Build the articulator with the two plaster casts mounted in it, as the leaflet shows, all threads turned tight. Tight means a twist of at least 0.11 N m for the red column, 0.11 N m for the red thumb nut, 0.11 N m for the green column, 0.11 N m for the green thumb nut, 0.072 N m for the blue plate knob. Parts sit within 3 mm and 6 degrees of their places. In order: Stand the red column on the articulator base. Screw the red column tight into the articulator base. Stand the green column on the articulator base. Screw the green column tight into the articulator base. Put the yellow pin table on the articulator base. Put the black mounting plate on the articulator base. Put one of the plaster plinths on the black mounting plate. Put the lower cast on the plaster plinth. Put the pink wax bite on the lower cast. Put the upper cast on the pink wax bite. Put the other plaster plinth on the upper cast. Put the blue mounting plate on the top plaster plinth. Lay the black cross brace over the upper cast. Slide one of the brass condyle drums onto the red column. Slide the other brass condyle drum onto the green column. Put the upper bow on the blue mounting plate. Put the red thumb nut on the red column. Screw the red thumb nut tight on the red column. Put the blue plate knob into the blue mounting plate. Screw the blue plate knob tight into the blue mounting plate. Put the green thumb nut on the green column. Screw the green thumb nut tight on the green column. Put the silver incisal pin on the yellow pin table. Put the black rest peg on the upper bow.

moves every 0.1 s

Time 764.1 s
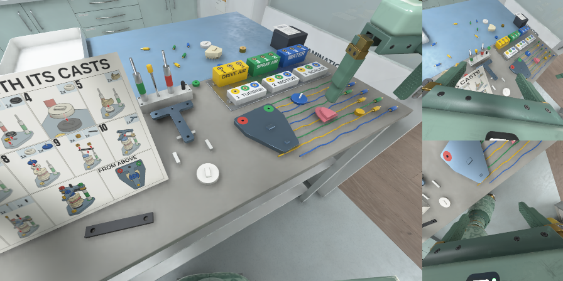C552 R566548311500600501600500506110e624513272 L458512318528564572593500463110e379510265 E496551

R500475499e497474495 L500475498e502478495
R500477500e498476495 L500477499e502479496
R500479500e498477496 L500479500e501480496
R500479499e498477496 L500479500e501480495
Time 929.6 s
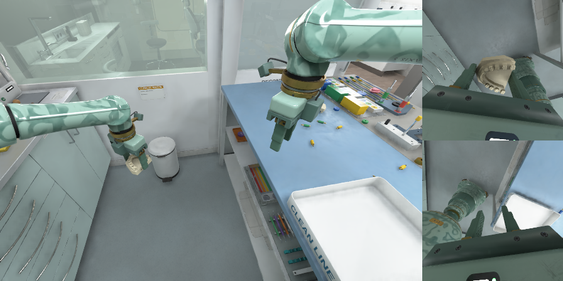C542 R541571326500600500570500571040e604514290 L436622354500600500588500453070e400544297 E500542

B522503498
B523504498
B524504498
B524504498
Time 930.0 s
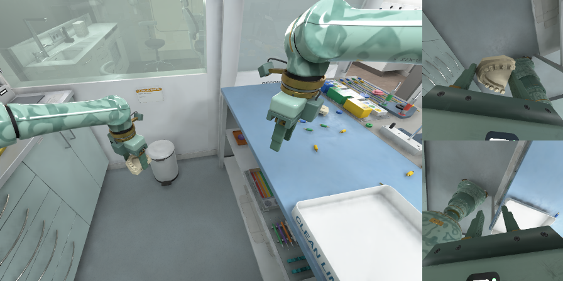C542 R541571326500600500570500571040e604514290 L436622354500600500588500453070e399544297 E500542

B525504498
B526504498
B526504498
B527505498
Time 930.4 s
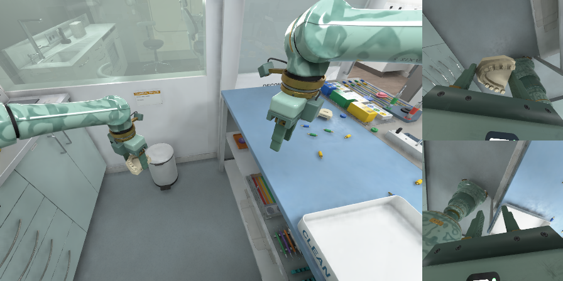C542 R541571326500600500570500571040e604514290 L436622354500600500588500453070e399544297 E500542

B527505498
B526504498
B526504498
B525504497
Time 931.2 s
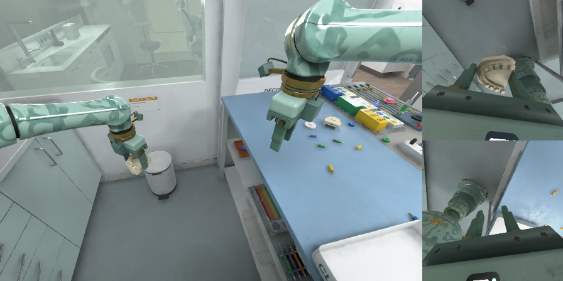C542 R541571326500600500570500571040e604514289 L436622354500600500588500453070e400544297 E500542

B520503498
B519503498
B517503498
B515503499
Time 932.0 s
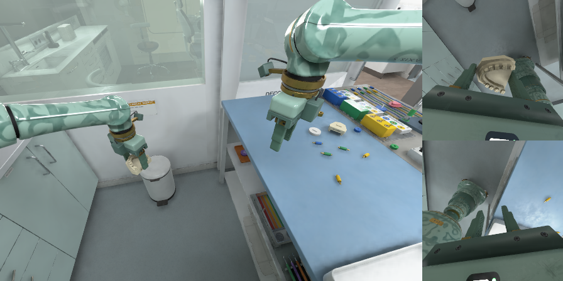C542 R541571326500600500570500571040e604514289 L436622354500600500588500453070e399544297 E500542

B505501500
hold
hold
hold
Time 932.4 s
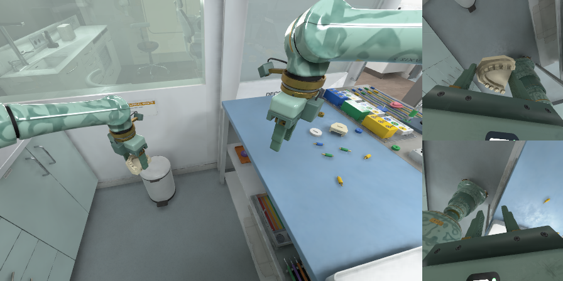C542 R541571326500600500570500571040e604514289 L436622354500600500588500453070e400544296 E500542

hold
hold
hold
hold
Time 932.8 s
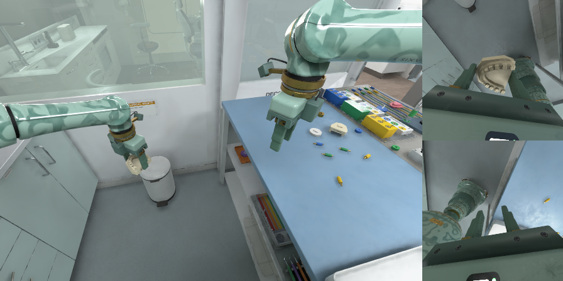C542 R541571326500600500570500571040e604514289 L436622354500600500588500453070e400544297 E500542

hold
hold
B502500500
B505499500
B508498499
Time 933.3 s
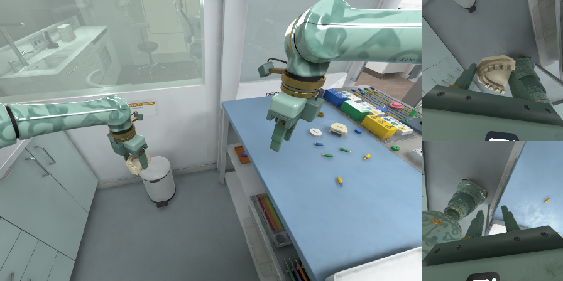C542 R541571326500600500570500571040e604514290 L436622354500600500588500453070e400544297 E500542

B510498499
B512498499
B514498498
B517497498
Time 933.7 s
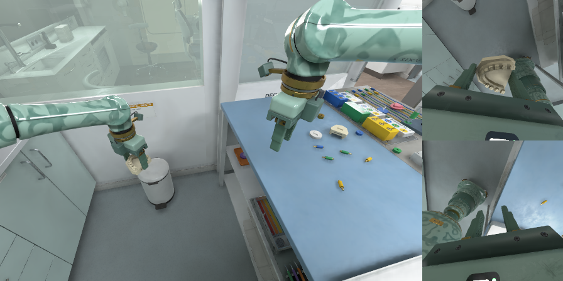C542 R541571326500600500570500571040e604514290 L436622354500600500588500453070e400544297 E500542

B519497498
B520496498
B521496498
B523496498
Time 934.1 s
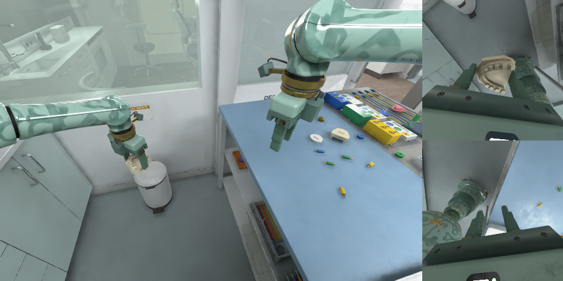C542 R541571326500600500570500571040e604514289 L436622354500600500588500453070e399544297 E500542

B525496497
B526495497
B526495497
B526495497
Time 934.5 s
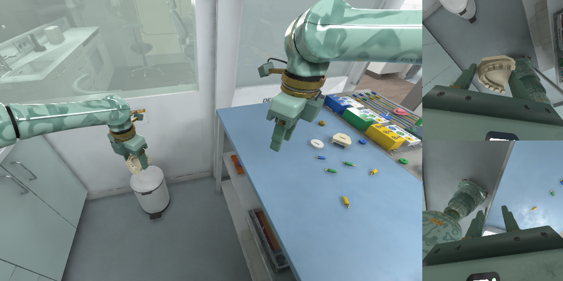C542 R541571326500600500570500571040e604514289 L436622354500600500588500453070e399544296 E500542

B526495497
B525496498
B526496498
B525496497
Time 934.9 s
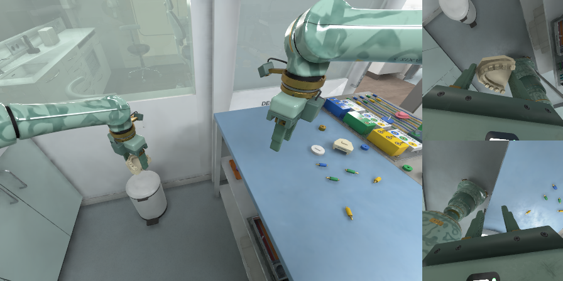C542 R541571326500600500570500571040e604514290 L436622354500600500588500453070e400544297 E500542

B524495497
B522496498
B521496498
B519496498
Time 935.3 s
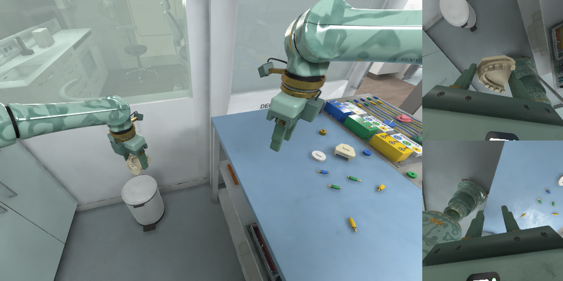C542 R541571326500600500570500571040e604514289 L436622354500600500588500453070e399544297 E500542

B518497498
B516498498
B513498498
B511498499
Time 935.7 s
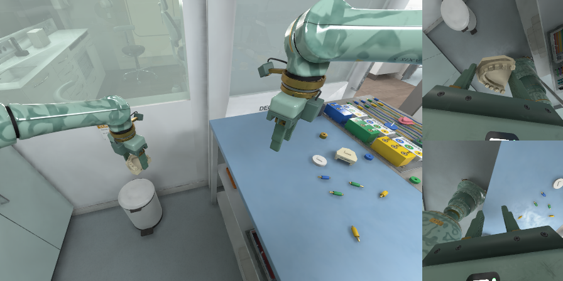C542 R541571326500600500570500571040e604514289 L436622354500600500588500453070e399544296 E500542

B509498499
B506499499
B504499500
hold
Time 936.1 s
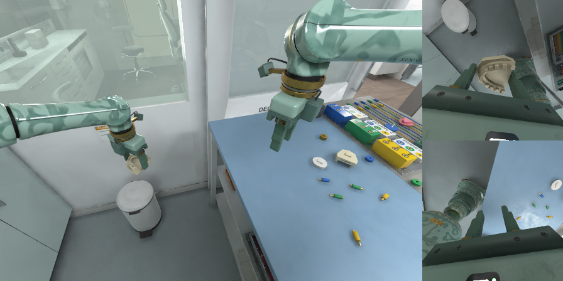C542 R541571326500600500570500571040e604514289 L436622354500600500588500453070e399544296 E500542

hold
hold
hold
hold
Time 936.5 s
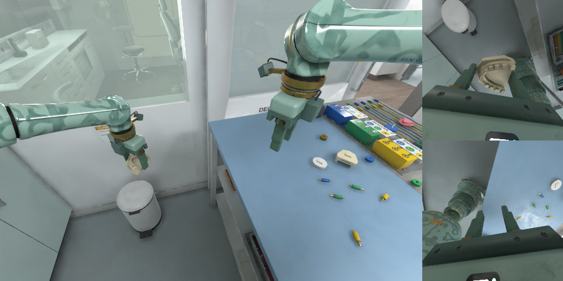C542 R541571326500600500570500571040e604514290 L436622354500600500588500453070e399544297 E500542

R500501500 L500500500
R500506499e500506501 L500505499e498513499
R500513499e501513502 L500514499e495527498
R500520500e501519503 L499522499e496533499
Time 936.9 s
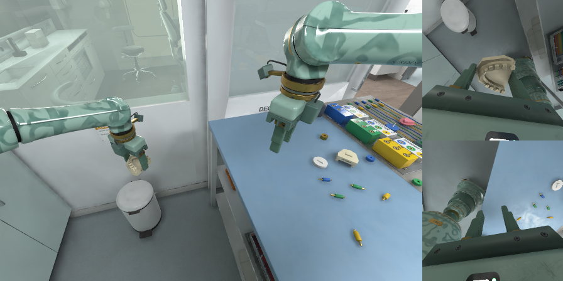C542 R541572326500600500570500571040e604515290 L436623354500600500588500453070e399547296 E500542

R500523501e501520503 L500523500e497532500
R500520500e501519502 L500520500e497528501
R501518499e501519502 L500519499e497527501
R500518499e501518503 L500517499e497525501
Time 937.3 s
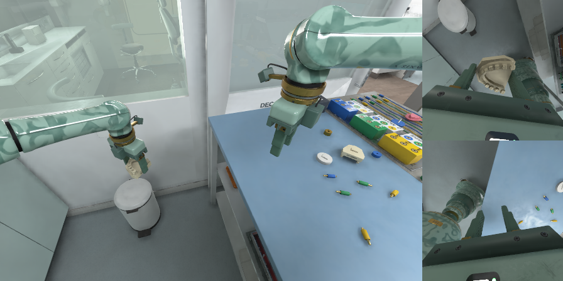C542 R541573324500600500570500571040e605515289 L436625351500600500588500453070e397552294 E500542

R500517500e501517503 L500516500500500500500e497523501
R500517499e501518503 L500517499e497525501
R500517499e501518502 L500518499e496526501
R500512499e501515501 L500512500e495523501
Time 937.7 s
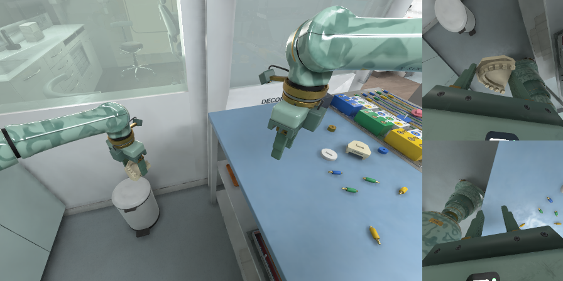C542 R541573322500600500570500571040e605514288 L436624349500600500588500453070e395554292 E500542

L500504499e496516500
R500500499
hold
hold
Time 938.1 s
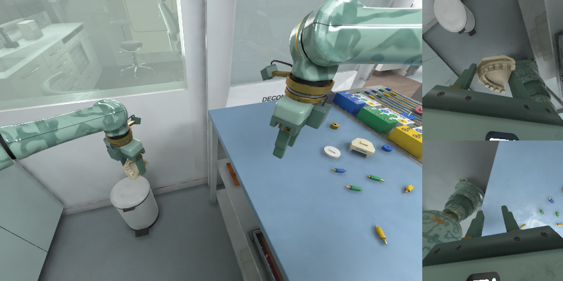C542 R541570320500600500570500571040e605513287 L436622348500600500588500453070e394555291 E500542

hold
R506504504500500500540
R514507508
R526513516
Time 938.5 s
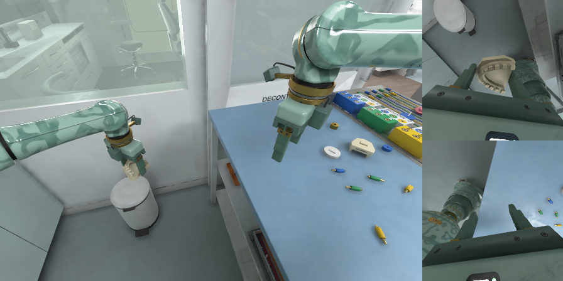C542 R544572322500600500570500571079e607515286 L436622348500600500588500453070e395555290 E500542

R536518523
R542521527501502500500
R543522529503506499500
R543522530507516498500
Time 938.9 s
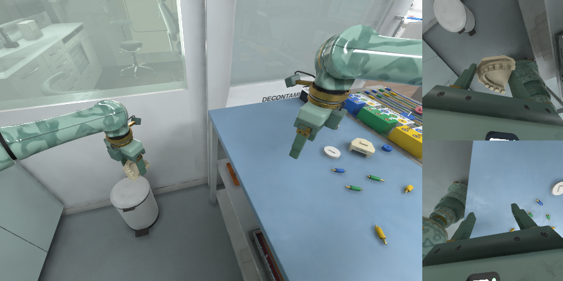C542 R562581334500600501573499568080e614524283 L436622348500600500588500453070e394555290 E500542

R543522531511526498500
R544522532514533499500
R545521532516536500500
R545521533518537503500
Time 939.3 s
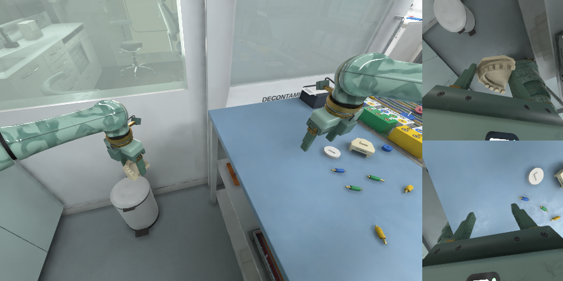C542 R581591348506598518596489527080e620530279 L436622348500600500588500453070e394555290 E500542

R544521533519537505500
R545521533518534506500
R545520532516529506500e504511496
R543520531511519504500
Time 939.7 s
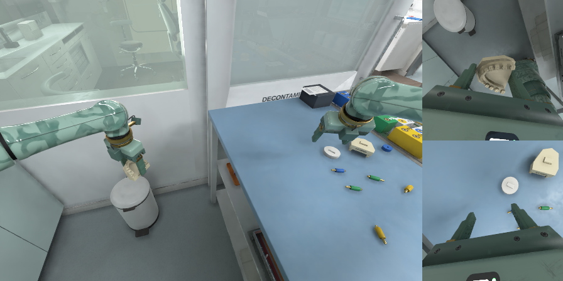C542 R601601362513592537597496476080e623537276 L436622348500600500588500453070e394555290 E500542

R542521530506509502500
R536523525503503501500
R528523520
R515519511
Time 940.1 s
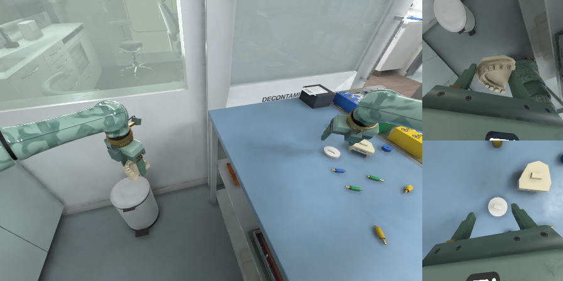C542 R618612373514590540595500468080e619544281 L436622348500600500588500453070e394555290 E500542

R504514504
R499506501
hold
hold
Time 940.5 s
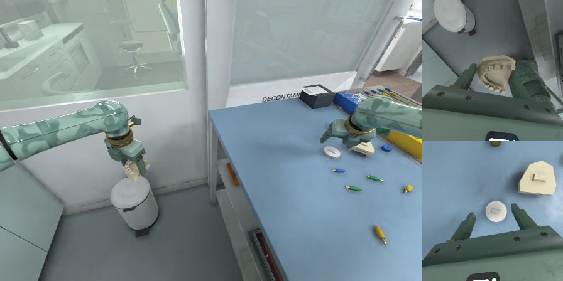C542 R619616374514590541595500468080e618546282 L436622348500600500588500453070e394555290 E500542

hold
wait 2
R502506500
R504513499501500500500
R503519499
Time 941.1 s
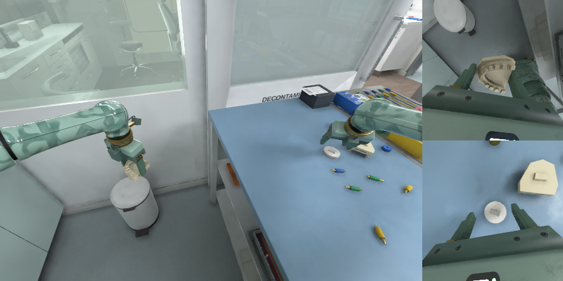C542 R620619374514590541595500468080e618547282 L436622348500600500588500453070e395555291 E500542

R502521499
R500518500
R499511500
R500505499
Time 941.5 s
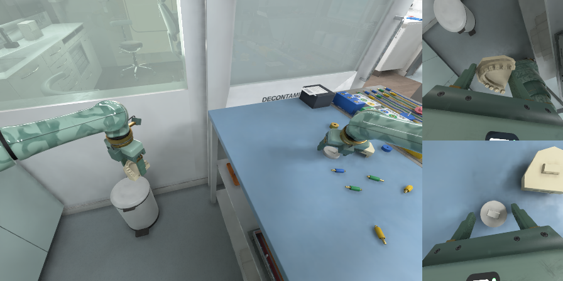C542 R620626374514590542595500468080e616551283 L436622348500600500588500453070e394555290 E500542

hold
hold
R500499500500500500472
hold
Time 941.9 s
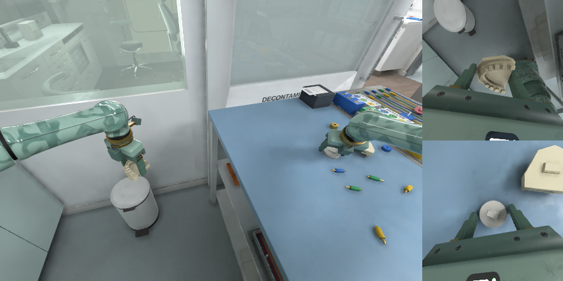C542 R620627374514590542595500468057e616552283 L436622348500600500588500453070e394555290 E500542

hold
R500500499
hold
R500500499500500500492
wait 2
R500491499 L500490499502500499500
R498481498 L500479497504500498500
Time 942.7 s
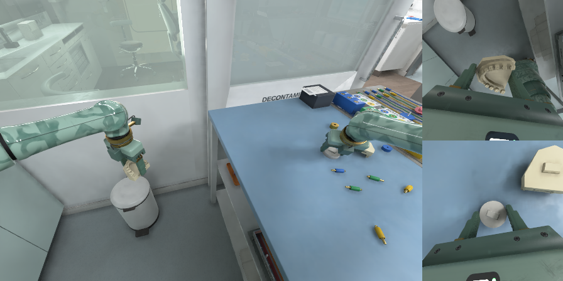C542 R620625373514590542595500468058e617551283 L436621348500600501588500453070e394554290 E500542

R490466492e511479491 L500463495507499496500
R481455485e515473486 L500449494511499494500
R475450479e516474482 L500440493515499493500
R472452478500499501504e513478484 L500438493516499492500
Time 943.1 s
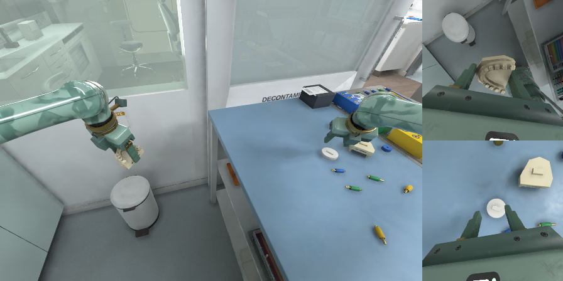C542 R613608368514589542595500468050e623541277 L436601346508598518589501454070e384547282 E500542

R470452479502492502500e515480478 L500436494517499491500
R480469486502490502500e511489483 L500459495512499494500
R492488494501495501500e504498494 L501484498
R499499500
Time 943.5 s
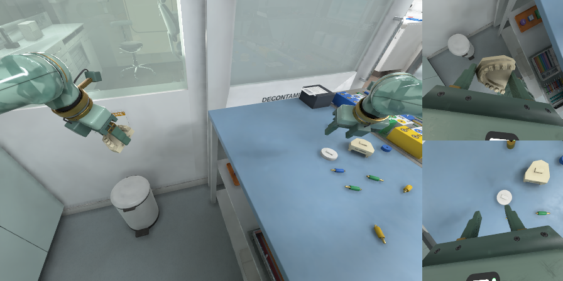C542 R605594363509588546597502477052e627536272 L436583344516592535590501456070e377542275 E500542

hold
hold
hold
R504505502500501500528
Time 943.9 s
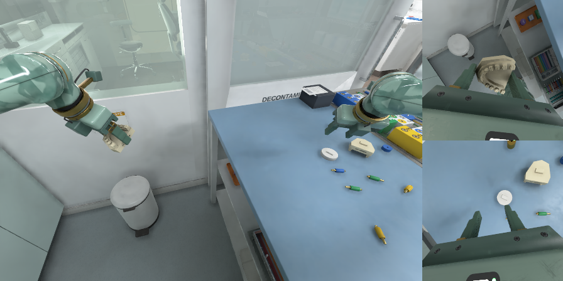C542 R605594363509588546597503477052e627536271 L436583344516593534590501456070e377542275 E500542

R509512508499502500500
R517522513498505499500
R522529517498507499500
R521533516499507499500
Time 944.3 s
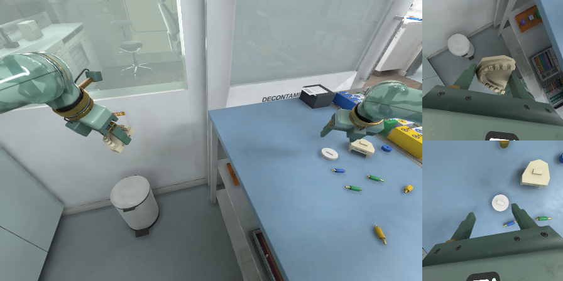C542 R611603368512590543595501470080e623540276 L436583344516593534590501456070e377542275 E500542

R517532513499506499500
R510524507500504499500
R504515502
R501506499
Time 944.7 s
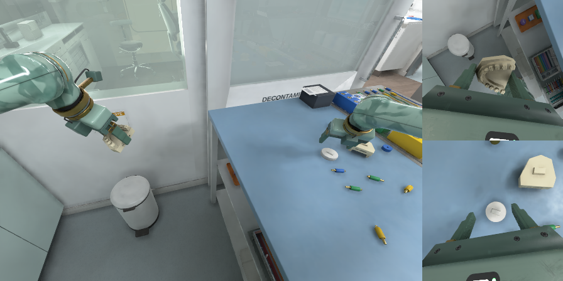C542 R616614372516590541593500464080e620545280 L436583344516593534590501456070e377542275 E500542

hold
hold
hold
hold
R501506500
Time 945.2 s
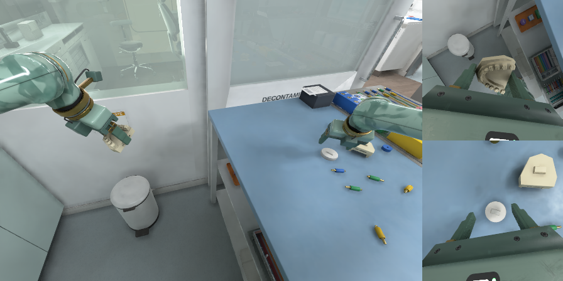C542 R616615372516590541593500464080e620545280 L436583344516593534590501456070e377542275 E500542

R502514499499500500500
R502521499
R501523500
R500519500
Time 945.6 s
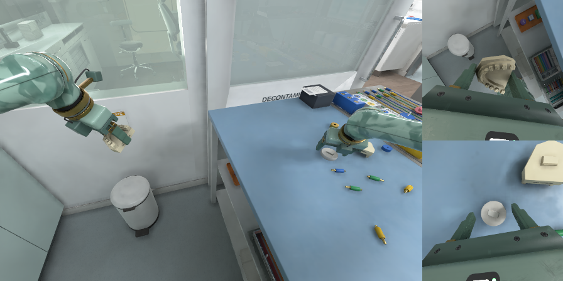C542 R617625371516590540593500464080e618549282 L436583344516593534590501456070e377542275 E500542

R500512499
R500505499
hold
hold
R500499499500500500472
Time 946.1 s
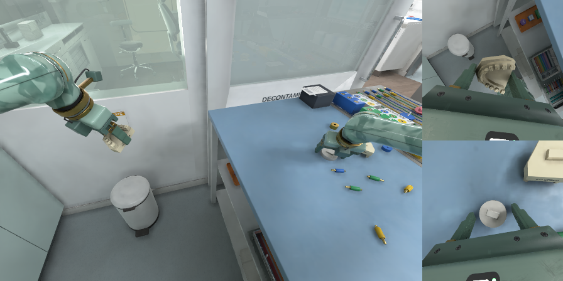C542 R617627371516590540593500464080e617551282 L436583344516593534590501456070e377542275 E500542

hold
hold
hold
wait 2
R500491500500500500490e501492500 L500491499
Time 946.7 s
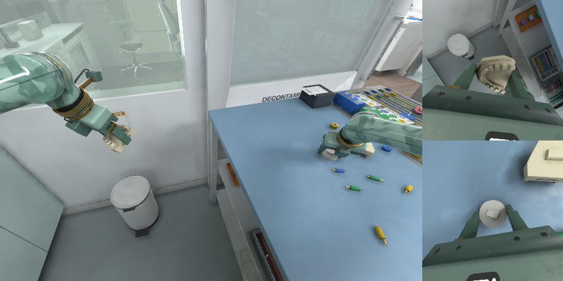C542 R617627371516590540593500464058e617551282 L436583344516593534590501456070e377542275 E500542

R498481499 L500481499
R491467493 L500468499
R483456486 L500456499
R477451481 L500449499
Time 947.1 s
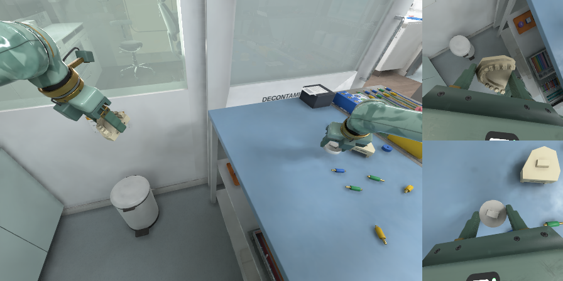C542 R613613368516590541593500464058e621543279 L436570344516593534590501456070e378536276 E500542

R474451479500498500500 L500447499
R471451480503491501500 L501446499
R470450481505483503500 L501447499
R469449481508477504500e518488470 L501452499
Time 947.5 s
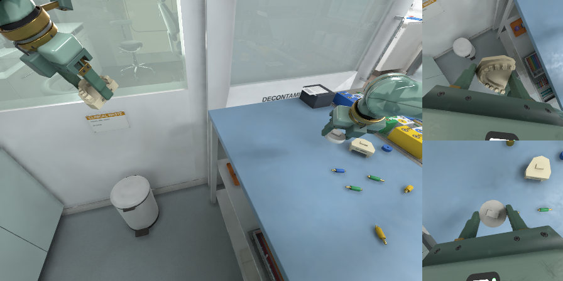C542 R601592360508588547597503477058e628536270 L436547344516593534590501456070e382525278 E500542

R469449481511474504500 L500460499
R468449481514472503500 L500471499
R467448482516472502500 L500482499
R468448482516475501500 L500492499
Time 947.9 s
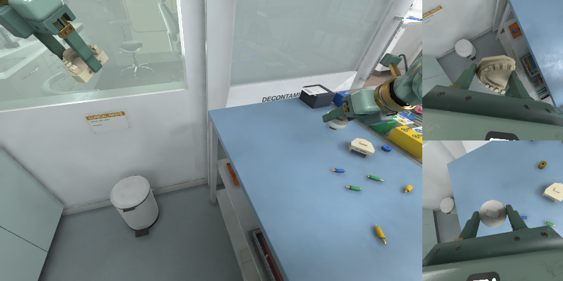C542 R587570352484577562598506518058e634534257 L436534344515593534590501456070e385518279 E500542

R468447481516479500500
R470448480512485500500
R471450480507491500500
R474455482504496500500
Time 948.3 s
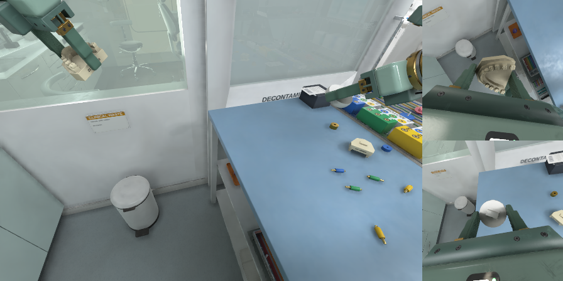C542 R574547344469565569591501541058e635532253 L436533344515593534590501456070e385517279 E500542

R478462484e495483506
R485472488e495484505 L500499500
R491483493
R496492497500500500500
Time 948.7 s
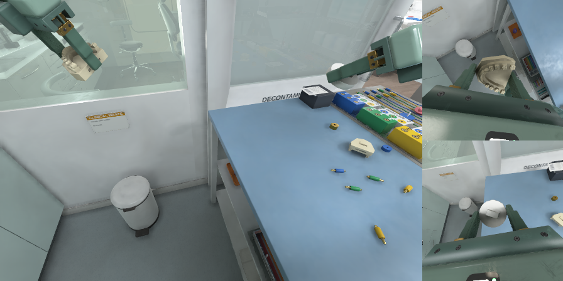C542 R567535339468565569591500542058e634526255 L436533344515593534590501456070e385517279 E500542

R499497499
hold
hold
hold
B495501501
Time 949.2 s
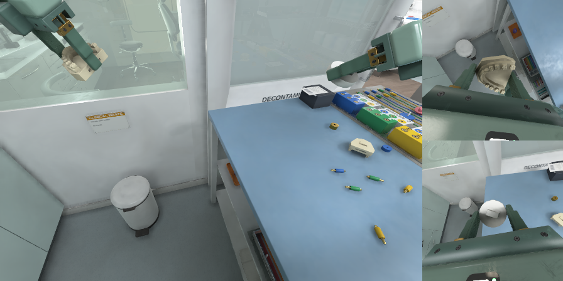C542 R566535338468565569591500542058e633526255 L436533344515593534590501456070e385518279 E500542

B486501504
B476502506
B467503509
B458504511
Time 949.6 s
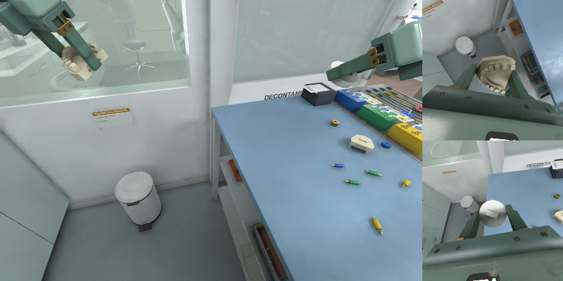C542 R566535338468565569591500542058e633526255 L436533344515593534590501456070e385517278 E500542

B451505513
B445506514
B440506516
B435506517
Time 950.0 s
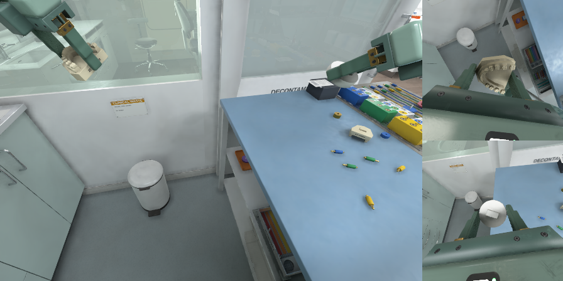C542 R566535338468565569591500542058e633526254 L436533344515593534590501456070e385517278 E500542

B434506517
B434506517
B434506518
B437506517
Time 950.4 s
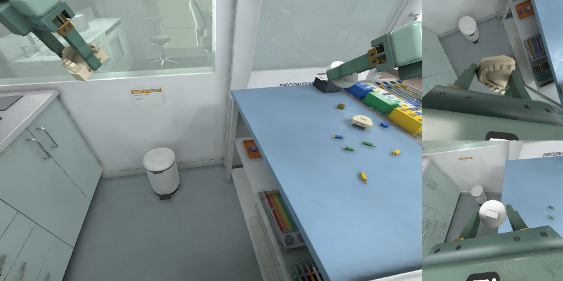C542 R566535338468565569591500542058e633526255 L436533344515593534590501456070e385518279 E500542

B441505515
B447505514
B453504512
B461504510
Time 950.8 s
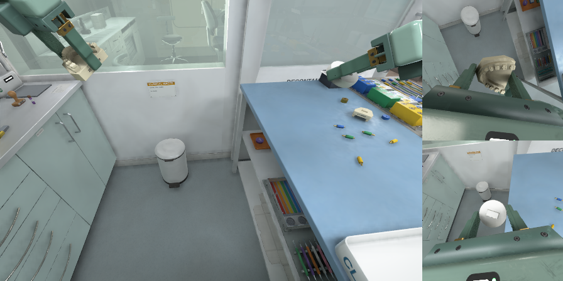C542 R566535338468565570591500542058e633526255 L436533344515593534590501456070e385518279 E500542

B470503508
B479502506
B489501503
B496500501
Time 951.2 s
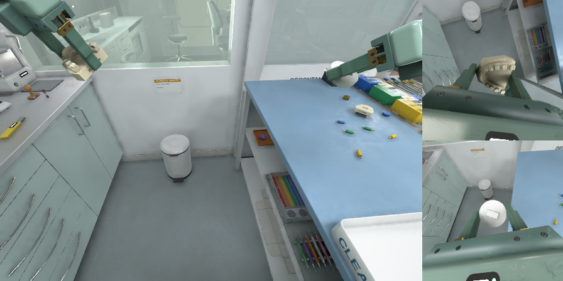C542 R566535339468564570591500542058e633526256 L436533344515593535590502456070e385518280 E500542

B496497501
B490493503
B483489505
B478485507
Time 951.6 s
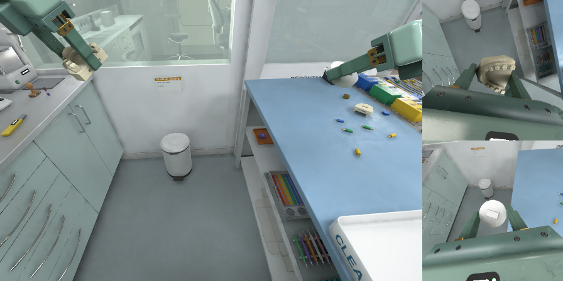C542 R566535338468565569591500542058e634526254 L436534344515593534590501456070e386517278 E500542

B473482509
B469480510
B465477511
B462475512
